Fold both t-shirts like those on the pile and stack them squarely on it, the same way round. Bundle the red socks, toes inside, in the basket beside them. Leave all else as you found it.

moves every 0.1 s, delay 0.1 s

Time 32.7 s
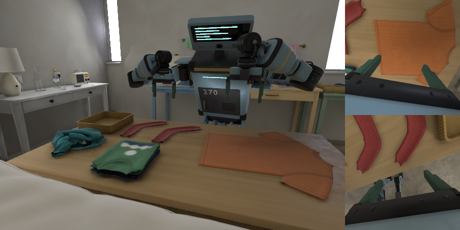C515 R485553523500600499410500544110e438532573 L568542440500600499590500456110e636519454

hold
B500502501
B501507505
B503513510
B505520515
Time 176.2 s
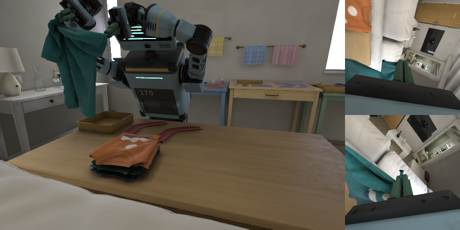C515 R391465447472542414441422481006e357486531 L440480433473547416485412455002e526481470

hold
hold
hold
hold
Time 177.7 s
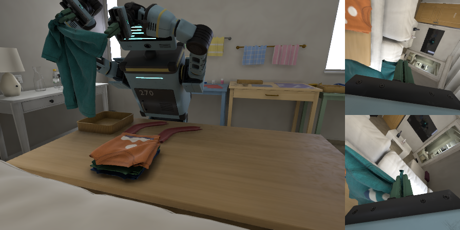C515 R392465447473542414441422481006e358486531 L441480433473547416485412455002e528481470

B500510500
B500512500
B499514500
B499517500
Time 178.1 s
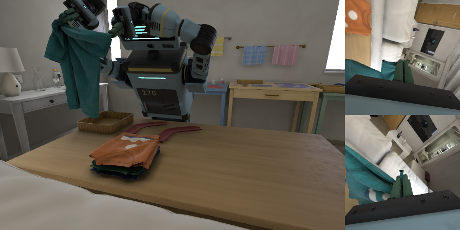C515 R396465445472542414441422481006e361486530 L445480432473547416485412455002e531481469

B500519500
B500520500
B499522501
B499524501
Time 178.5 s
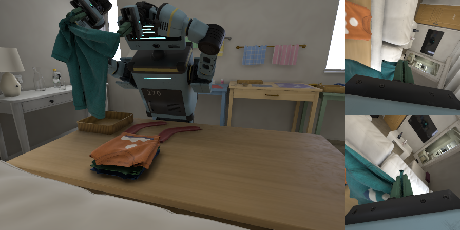C515 R405465442473542414441422481006e371486527 L455480429473547416485412455002e541481466

B500526500
B500528500
B499530500
B499531500
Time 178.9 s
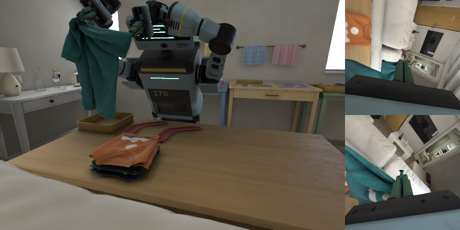C515 R417465438473542414441422480006e383486523 L467480425473547416485412455002e553481462

R501499501 B499533500
B499534500
B499535500
B500536501
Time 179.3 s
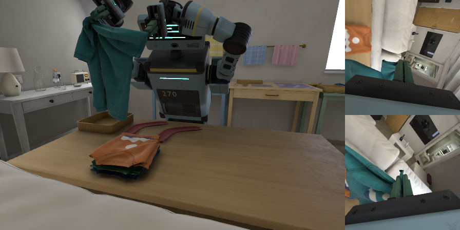C515 R430465435473542414441422481006e394486520 L479480421473547416485412455002e563481459

B500537501
B499538500
B499538500
B499539500
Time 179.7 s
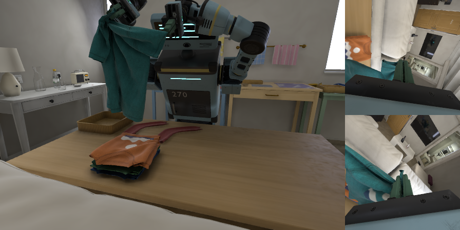C515 R446465430473542414441422480006e409486515 L495480416473547416485412455002e579481454

B499539500
B499540500
B499540501
B499540501
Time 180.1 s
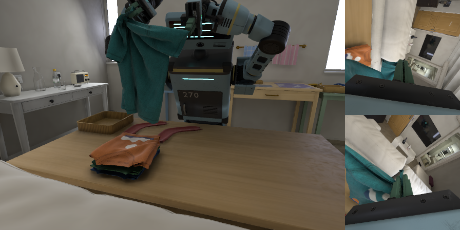C515 R462465425473542413441422480006e426486510 L512480411473547416485412455002e596481449

B499540500
B499540500
B499539500
B500539500
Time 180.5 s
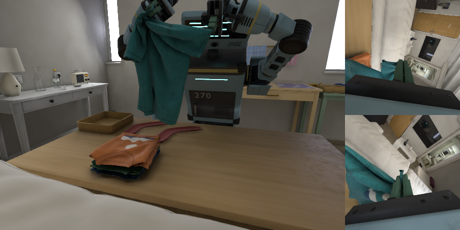C515 R479465420473542413441422480006e443486504 L529480406473547416485412455002e613481444

B500538500
B499537501
B499536501
B499536500
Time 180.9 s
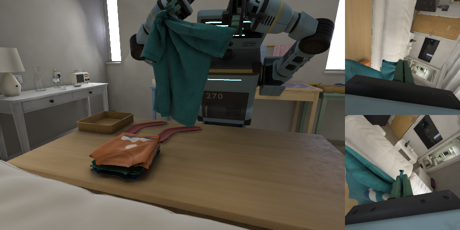C515 R495465414473542413441422480006e459486499 L545480401473547416485412455002e629481439

B499535500
B499533500
B499532500
B500531500
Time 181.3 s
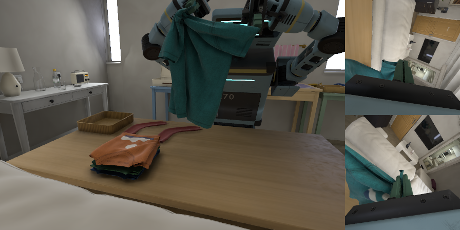C515 R510465410473542413441422480006e474486495 L560480397473547416485412455002e643481435

B500529501
B499527501
B499525500
B500523500
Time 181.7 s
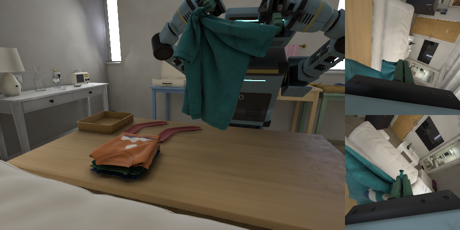C515 R522465406473542413441422480006e486486491 L572480393473547416485412455002e656481431

B500522500
B499520500
B499518500
B500515500
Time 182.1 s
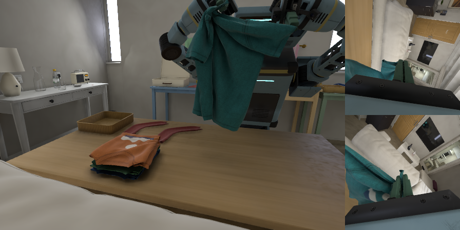C515 R531465404473542413441422480006e495486488 L581480390473547416485412455002e665481428

B500513500
B500511500
B500509500
B500507500
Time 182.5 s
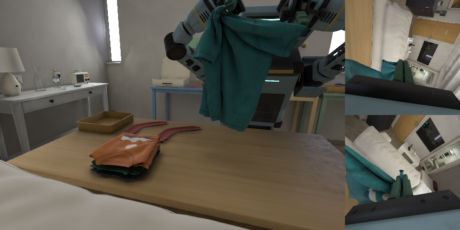C515 R537465402473542413441422480006e502486486 L586480389473547416485412455002e672481426

B500505500
hold
hold
hold
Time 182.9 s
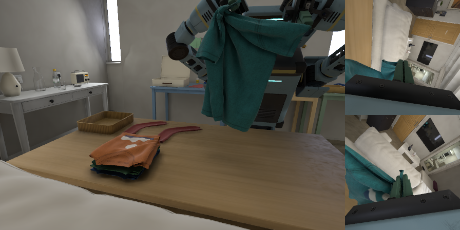C515 R538465401473542413441422480006e503486486 L588480388473547416485412455002e673481426

hold
hold
hold
hold
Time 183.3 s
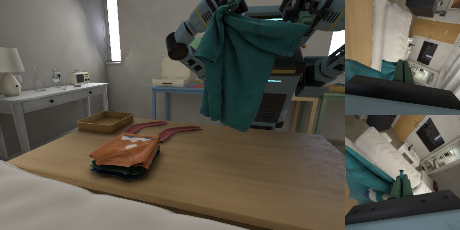C515 R538465402473542413441422480006e503486486 L587480388473547416485412455002e673481426

hold
hold
hold
hold
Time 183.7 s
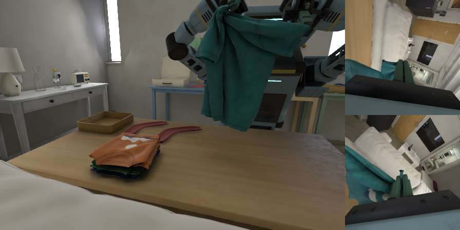C515 R538465402473542413441422480006e503486486 L587480388473547416485412455002e673481426

hold
hold
hold
hold
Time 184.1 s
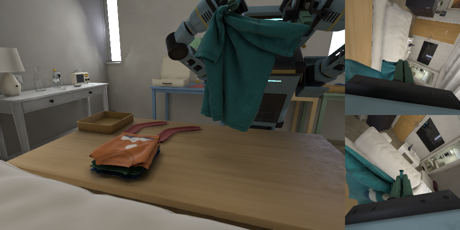C515 R538465402473542413441422480006e503486486 L587480388473547416485412455002e673481426

hold
R499507497500499499500 L499507497501501500500
R498515494501497499500 L498515494501502501500
R497524491501496498500 L497524491502503502500
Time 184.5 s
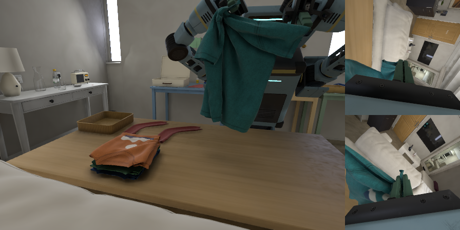C515 R537468400475543413441422479006e502489485 L587483387472548417485412455002e674484425

R497530491501494497500 L497531490503505502500
R498532493501494496500 L497533492504505502500
R499530495501494496500 L498531494504505503500
R500528497501493496500 L499527497503505503500
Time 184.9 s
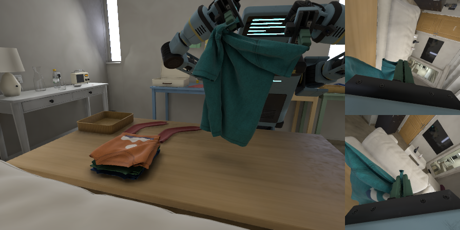C515 R537481397485545412439426473006e496499486 L586497384464551422485414451002e678493420

R500527498502493496500e488517508 L500526499503505502500e512515495
R500524500502493497500 L500523500504505502500e512514496
R501522503502493497500 L501521503505505502500e511512497
R504520509503492498500 L504519509505505502500
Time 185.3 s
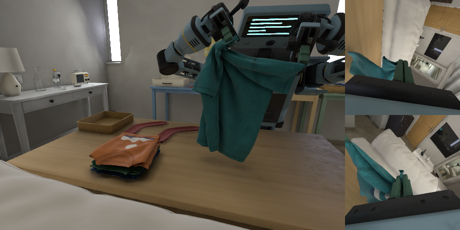C515 R537492397496547412438430465006e491506490 L586507384457554428484417447002e683499418

R507518517504491499500 L506517517505506501500
R509516524504492499500 L509515524505506501500
R511516528504492499500 L511514528505505501500
R511516529505491498500 L512514528506505501500
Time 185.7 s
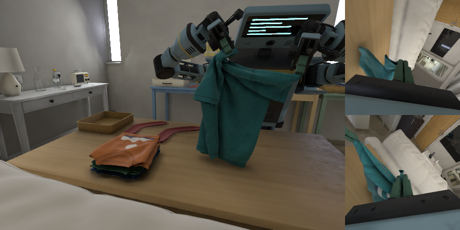C515 R540499405507551414442433455006e488509494 L589513392451557435481420444002e688503418

R511517528505491498500 L512515527506505500500
R510519525505493500500 L510516524506504499500
R508520522506495501500 L509517521506502498500
R508521520507495501500 L508518519506501497500e506501501
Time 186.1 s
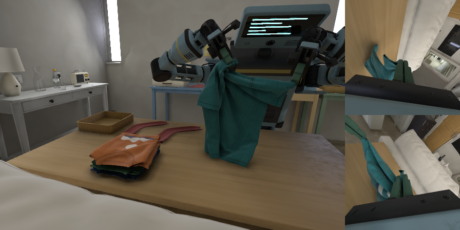C515 R545507417517557420447437444006e484513500 L594520403447563443477425438002e694507418

R508521519507496502500e496502507 L508519518506501497500
R507522518506496502500e496502508 L508519517506501496500
R507523518506496502500e496503508 L508519517506501496500
R507524518507496502500 L508520517506501496500
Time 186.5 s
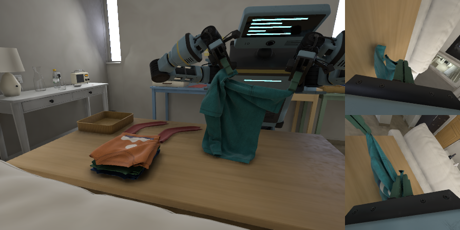C515 R548516425520565426452441435006e482515504 L597528411449570450473432432002e696508418

R507524518507496502500 L508521516506501496500
R507524517507496502500 L507520515506500497500
R506524517507497502500 L507520515506500496500
R506524516507498503500 L507521514506500495500
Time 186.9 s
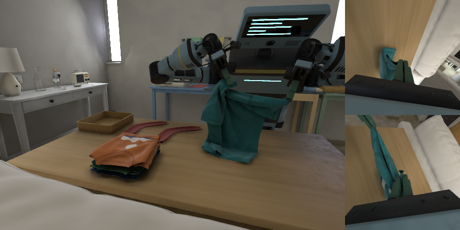C515 R552527433522572435457447427006e481517506 L601537418453577457469440427002e697511418

R506525516509498504500 L507521514507499495500
R506525515510498504500 L507520514507498494500
R506525515510499504500 L507520514507498493500
R506525515510499504500 L507521514508498493500
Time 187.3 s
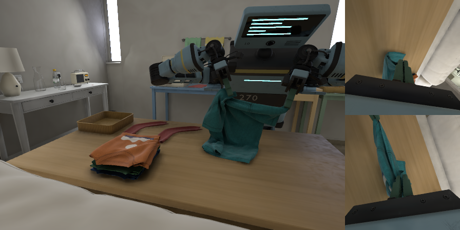C515 R554538439520581445462455419006e481519505 L604546424461585464466450420002e696513418

R506526515510499504500 L507521513508498494500
R506526514510499504500 L506521512507498494500
R505526513510499505500e504502491 L506521512507498494500e496504498
R504523512508499504500 L505519510506498494500
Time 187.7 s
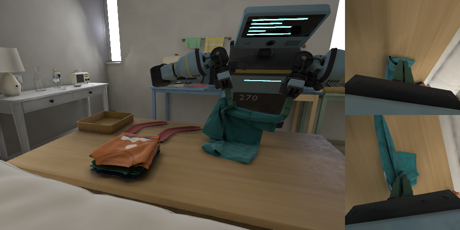C515 R557551446515590460465467412006e483521500 L607557431471592474464464414002e693517417

R503519510507499503500 L505516508505499495500
R502514507505500502500 L504512506504499496500
R502509504504500502500 L502508504503499498500
R501505502
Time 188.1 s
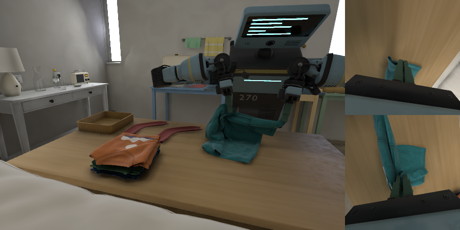C515 R559557450512594467467473410006e484523498 L609562433477595479464472411002e692519416

hold
hold
hold
L501500500
hold
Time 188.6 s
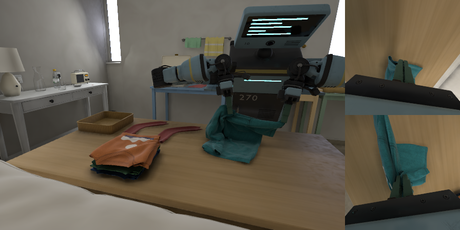C515 R559558450511594468467473409006e485523497 L609562434477595479464472411002e692519416

hold
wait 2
R502504502501500500500 L501501501501499499500
R505508505503500501500 L502503502502499498500
R507513508505500502500 L504505503503499497500
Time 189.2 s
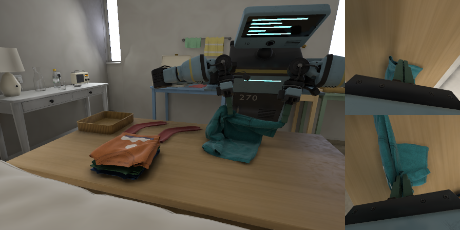C515 R559559450511594469467474409006e485524497 L609563434478595480464473411002e692519416

R509518509506500502500 L505506504503498497500
R510520510506500502500 L505506505504498496500
R510519511506500502500 L505506506504498496500
R509517509505500502500 L505506505503498497500
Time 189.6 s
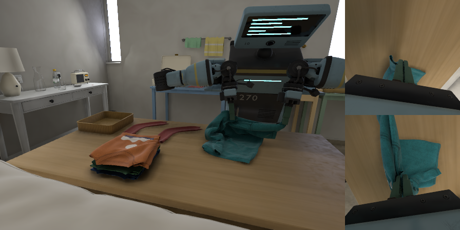C515 R564567455508597478468482407006e488527491 L611566436484598485466480408002e691520416

R508514507504500502500 L505505504503499497500
R506510506504500501500 L504504503503499498500
R504507504503500501500
hold
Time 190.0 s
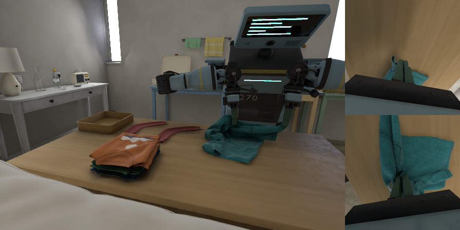C515 R567572457506598483468486406006e491529488 L613567437487598488467484407002e691521416

R500501501 L500500500500500499500
hold
R500500500
hold
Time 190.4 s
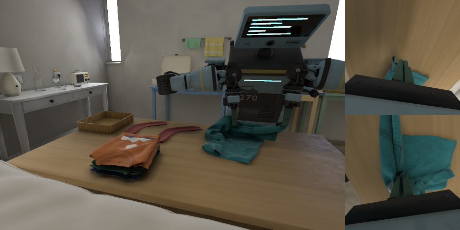C515 R567573458506598484468486406006e491530488 L613567437488599488466485407002e691521416

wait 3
R500499500500500500510
R500499500500500500524
R500499500
R500499499500500500518
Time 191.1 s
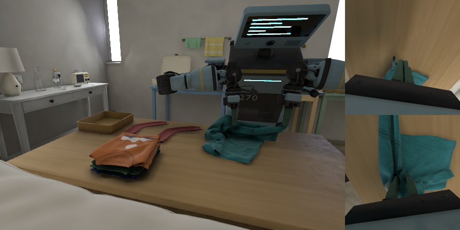C515 R567572458506598483468486406027e491530488 L613567437488599488466485407002e691521416

R500499499
R500499500
R500499500
hold
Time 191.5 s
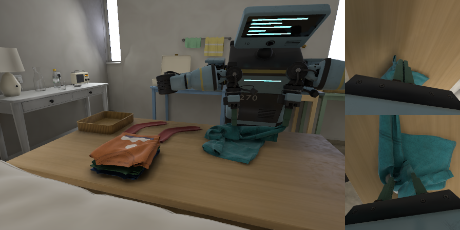C515 R567572458506598483468486406045e491529488 L613567437488599488466485407002e691521416

hold
hold
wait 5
R499491499500497501500
R499481496501495501500
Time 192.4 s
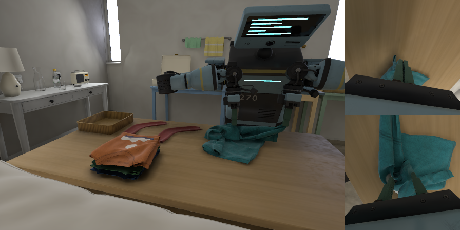C515 R567571458506598484469486406045e491529488 L613567437488599488466485407002e691521416

R498471493501492502500e504478495
R497467490501489504500
R496476487502487504500
R496490485502487503496
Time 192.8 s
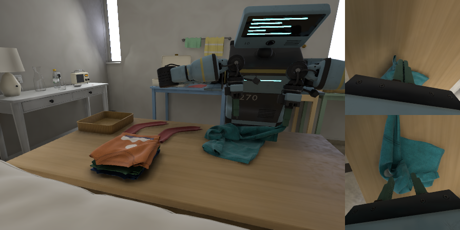C515 R566559454504599486483487402045e492521486 L613567437488599488466485407002e691521416

R496498482502487502500
R497501479502486502500
R498502476502486502500
R499503474501486502496
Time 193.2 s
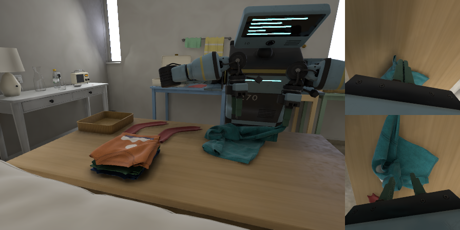C515 R564558444503600491506490401041e496521482 L613567437488599488466485407002e691521416

R499504472501486502500
R500504472502486502500
R500505474502486502500
R500506475501486502497
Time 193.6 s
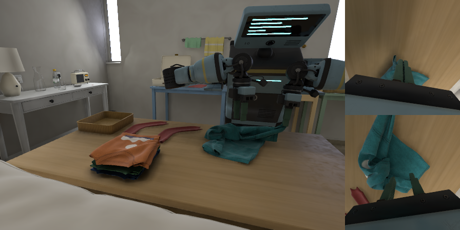C515 R564560433502600494525493403037e499522478 L613567437488599488466485407002e691521416

R500506476501486501500
R501507478501486501500
R501510479501486501500e511500491
R501513479501485501500
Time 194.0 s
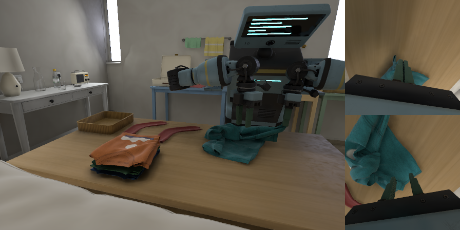C515 R564563423501600497546496411034e505523473 L613567437488599488466485407002e691521416

R501515480501486501500
R502518481502486501497
R503520481502486501500
R503521481501486501500
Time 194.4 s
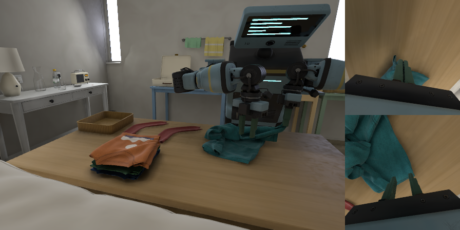C515 R564570415500600500564500423031e510525469 L613567437488599488466485407002e691521416

R502520484500487501500
R502516487500490501500
R502512490500493500500
R502509494501495500500
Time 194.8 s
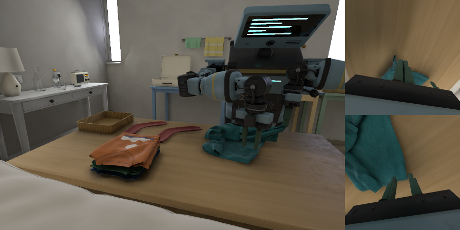C515 R565578408499600501577502436031e516528466 L613567437488599488466485407002e691521416

hold
R500501499500499500500
hold
hold
R500503499
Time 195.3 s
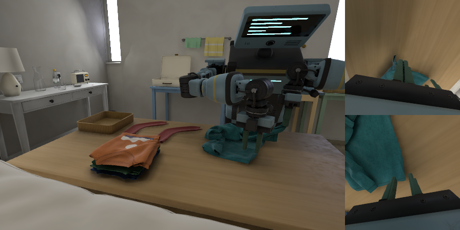C515 R565580407499600502579502438031e518529465 L613567437488599488466485407002e691521416

R499506499499501500500
R498511498499502501500
R497514497500502501500
R498514497
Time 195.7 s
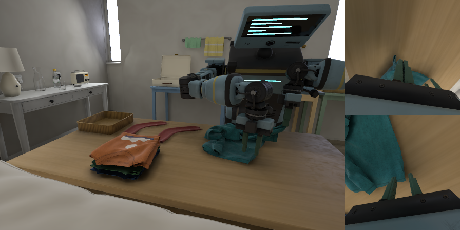C515 R564584406498600501578502437031e518531465 L613567437488599488466485407002e691521416

R498512498500501500500
R498508498
R498505499500501500500e500499500
R499503499500501500500
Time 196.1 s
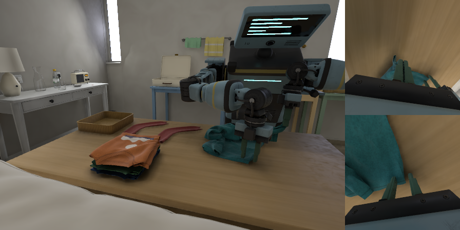C515 R564588405498600501577502436031e518533465 L613567437488599488466485407002e691521416

hold
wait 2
R501500500
R500501500
R500502500
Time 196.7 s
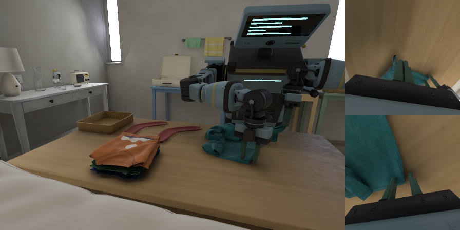C515 R564589405498600501576503435031e518533465 L613567437488599488466485407002e691521416

R500503500
R500503500
R500502501
R500502501
